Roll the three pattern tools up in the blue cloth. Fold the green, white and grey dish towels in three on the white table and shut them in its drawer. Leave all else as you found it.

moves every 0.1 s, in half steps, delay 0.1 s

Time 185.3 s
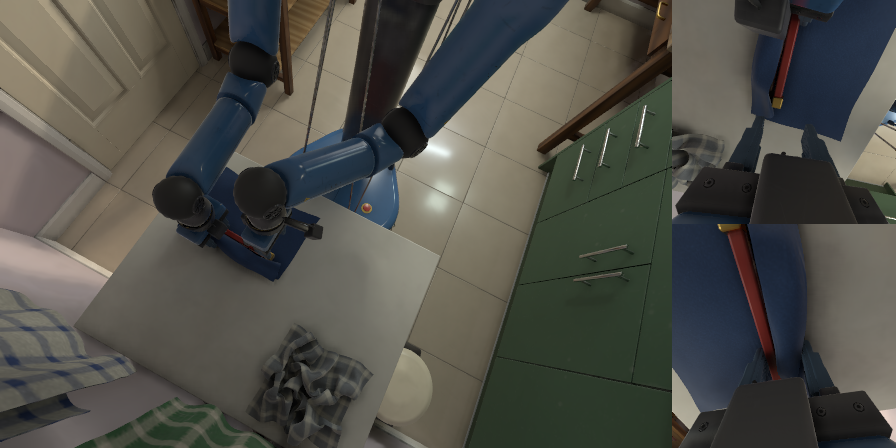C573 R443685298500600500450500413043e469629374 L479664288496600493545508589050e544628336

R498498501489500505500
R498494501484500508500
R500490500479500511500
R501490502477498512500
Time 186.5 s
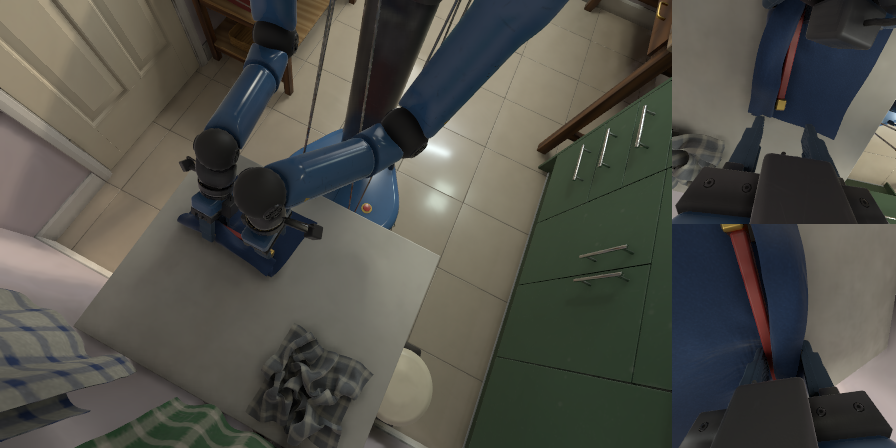C573 R443680298478587456457451424043e478636400 L479664288496600493545508589050e544628336

R501492502475498513500
R502492504477500512500
R502492504477500512500
R502492504477500512500
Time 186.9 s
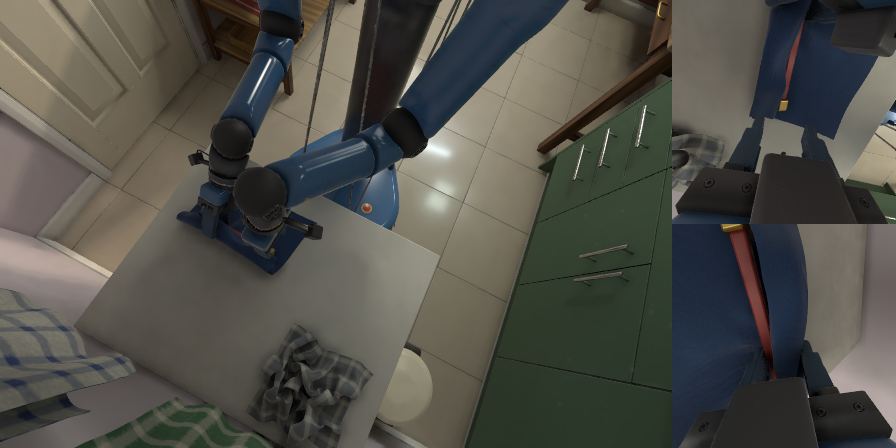C573 R444678299470575441464434434043e481636410 L479664288496600493545508589050e544628336

R502492504477500512500
R501492502478498513500
R501494502476498514500
R502494504475500513500
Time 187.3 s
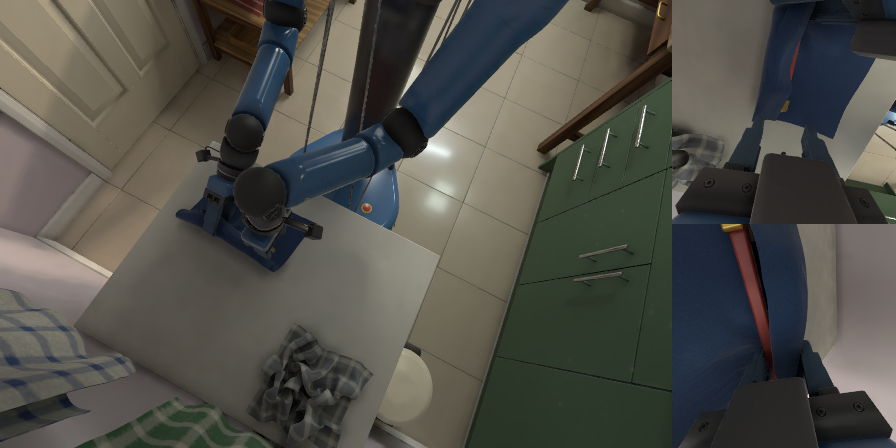C573 R444677299464560429471420447043e482635418 L479664288496600493545508589050e544628336

R502494504477500512500
R501492502478500513500
R502492504478500513500
R502494504479500511500
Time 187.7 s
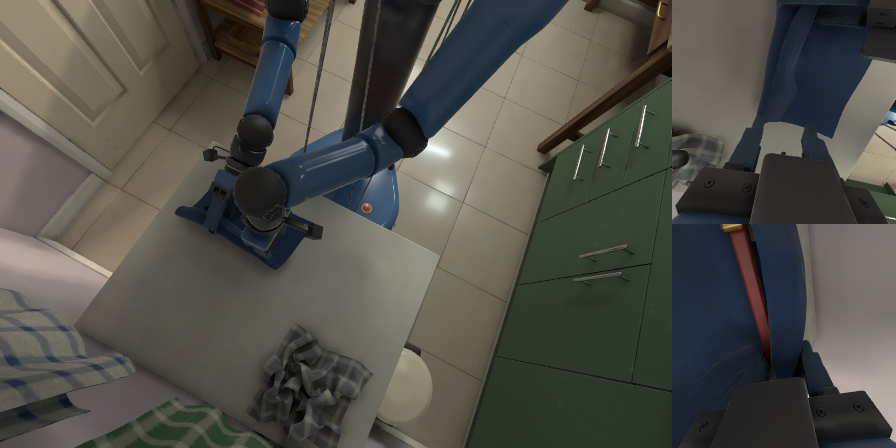C573 R444675300458543420480410462043e483634424 L479664288496600493545508589050e544628336

R502494504479500511500
R502494504482500509500
R501496502486500507500
R500496500491500505500
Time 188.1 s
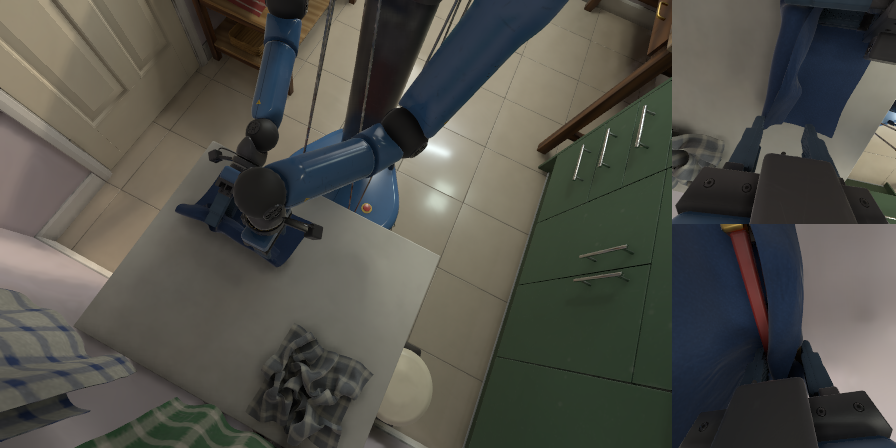C573 R445674301456528415487404476043e483634426 L479664288496600493545508589050e544628336

R500496500
hold
hold
hold
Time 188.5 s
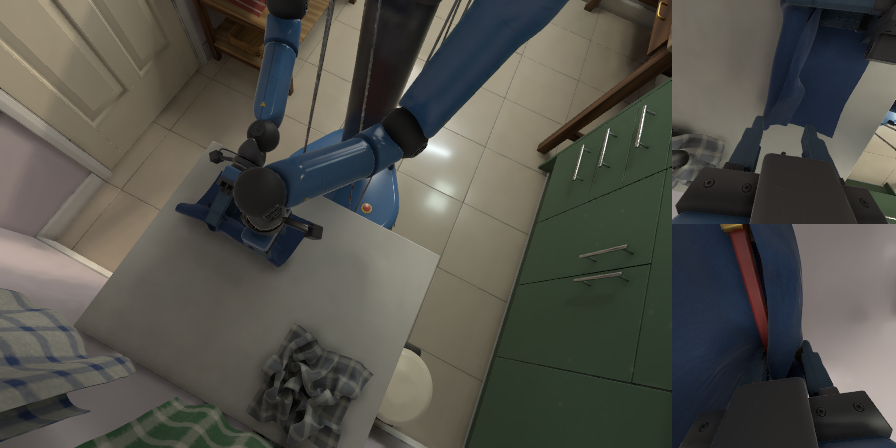C573 R445674301456525414489403478043e483634426 L479664288496600493545508589050e544628336

hold
hold
hold
hold
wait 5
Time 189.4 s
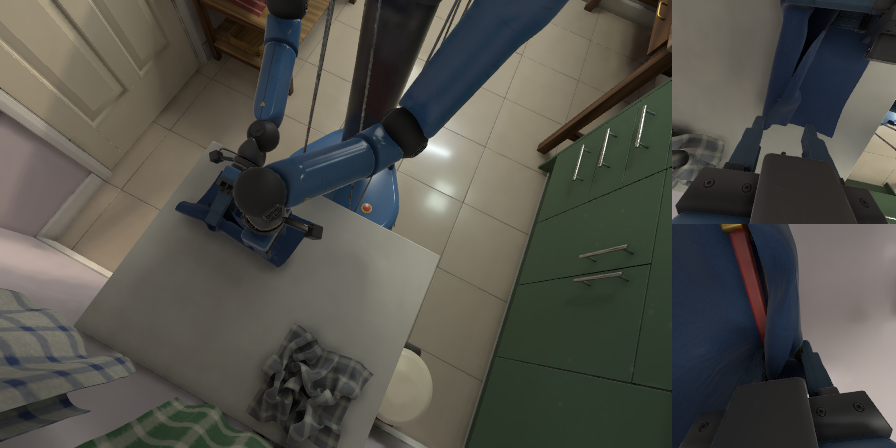C573 R444674301456525414488403478043e483634426 L479664288496600493545508589050e544628336

hold
hold
hold
hold
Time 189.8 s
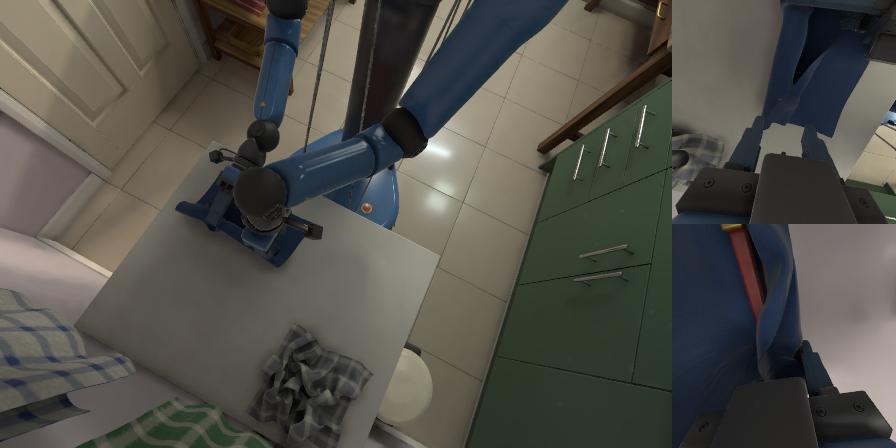C573 R444674301456525414488403478043e483634426 L479664288496600493545508589050e544628336

hold
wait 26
L493498499504500498503
L484498499511500495510
L474500502518500491500
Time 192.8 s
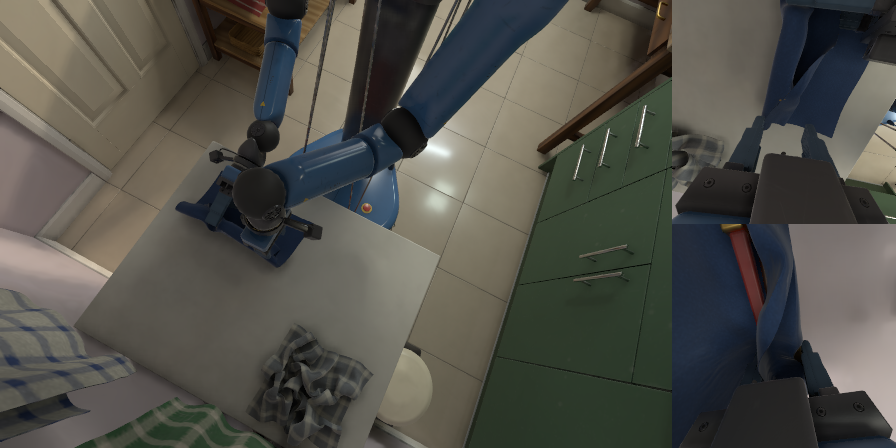C573 R445674301456525414488403478042e483634426 L478664288496600493545508589050e543627335

L467500501521500489512
L467500501521500489500
L470506502521500489500
L479518504518500491500
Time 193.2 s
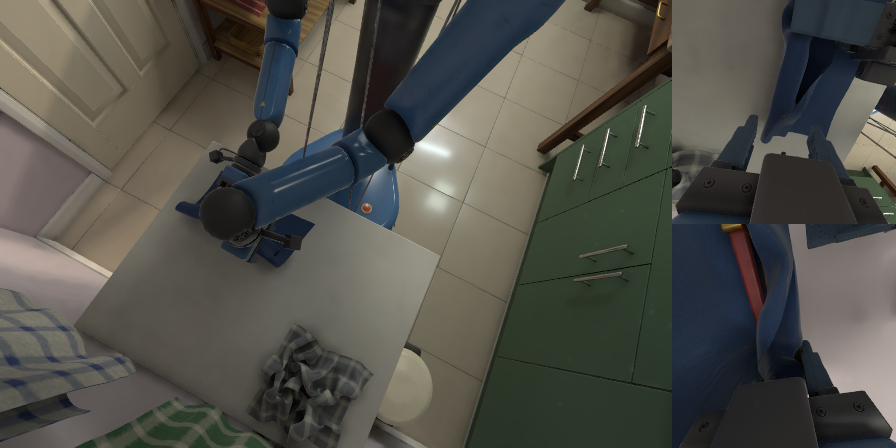C573 R444674301456525414488403478042e483634426 L471664288505600509545490589066e533620328

L489530505512500494500
L496534506509500495500
L498532505505500497500
L501530506
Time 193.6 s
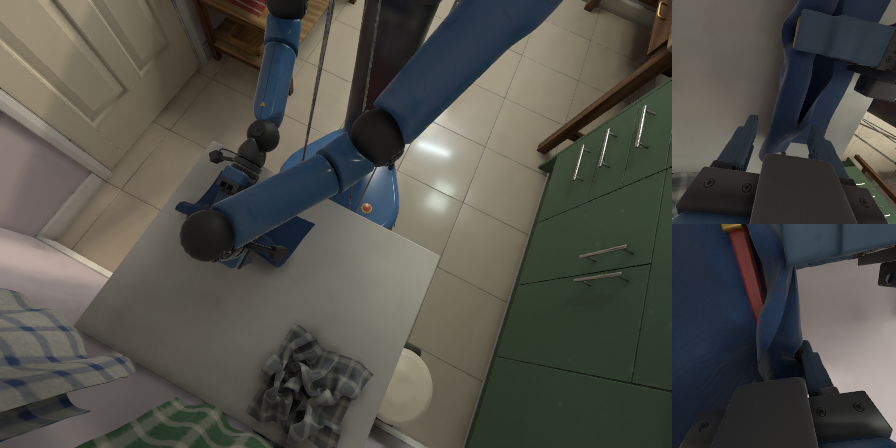C573 R444674301456525414488403478042e483634426 L468670289511597520544477587066e527614324

L501528506501500502500
L503528505
L503526505500500500500
L503522505
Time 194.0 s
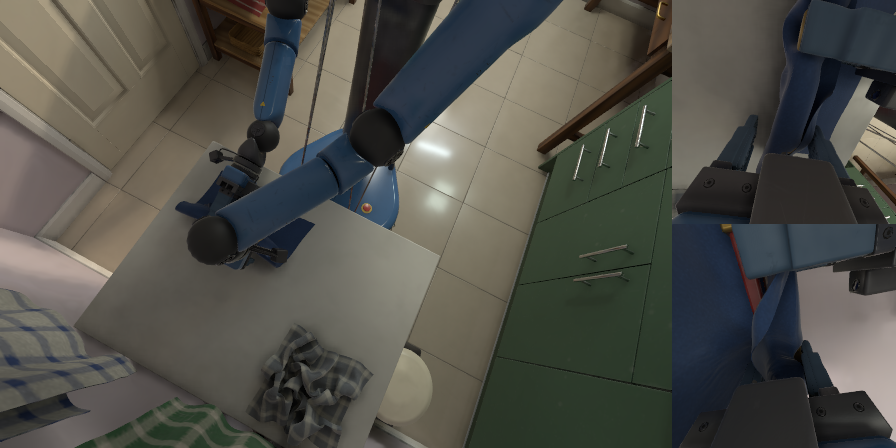C573 R444674301456525414488403478042e483634426 L468676291511597521544476587066e528614324

L502514504
L502508504
L501502502
hold
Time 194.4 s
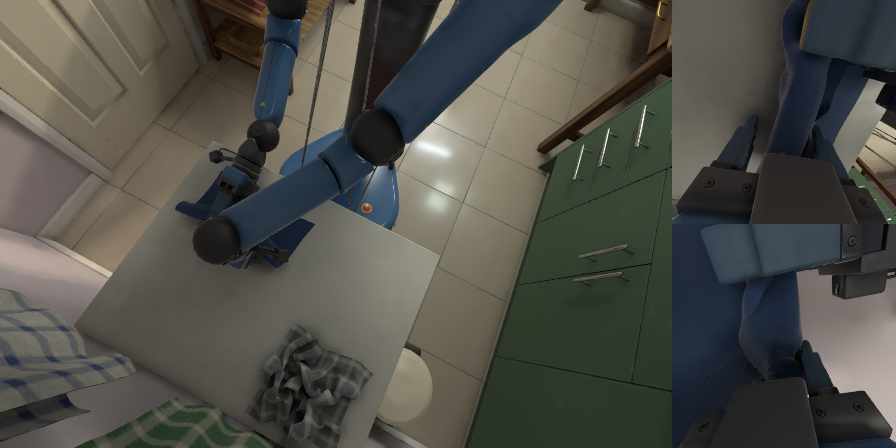C573 R444674301456525414488403478042e483634426 L469680292511597521544476587066e528615324

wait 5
L500500500500500500493
hold
hold
hold
hold
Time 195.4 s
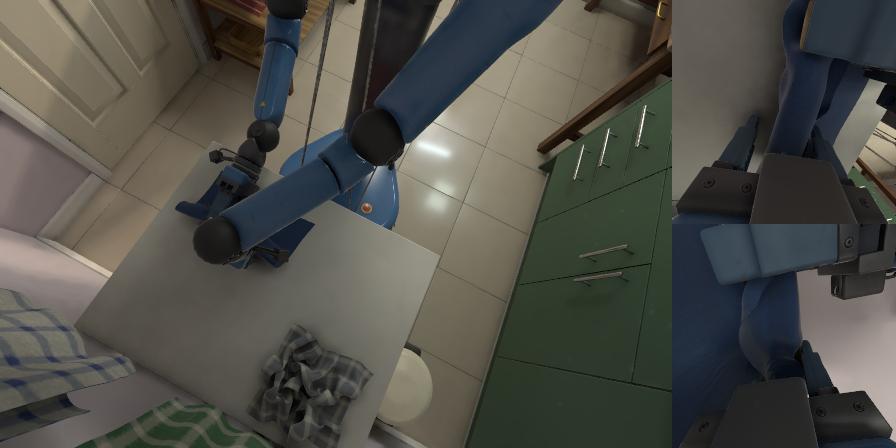C573 R444674301456525414488403478042e483634426 L469680291511597521544476587059e528615324

L500498500500500500493
hold
L500500500500500500493
hold
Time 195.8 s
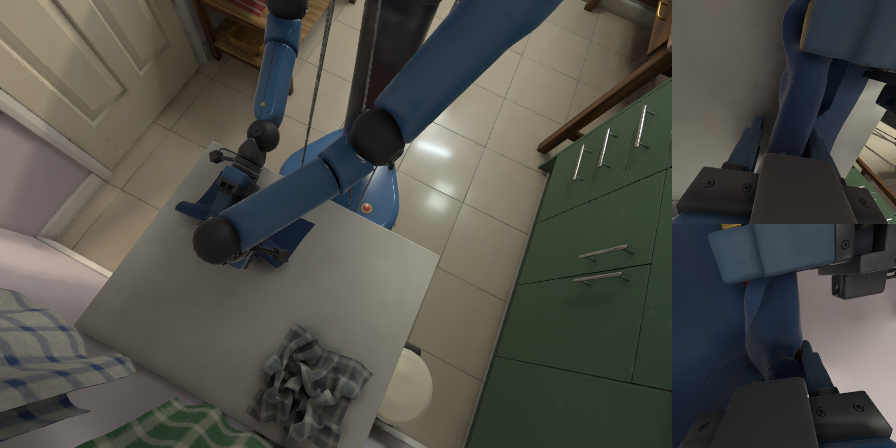C573 R444674301456525414488403478042e483634426 L469680291511597521544476587046e528615324

L500498500500500500493
hold
L501500502500500500493
L501500502
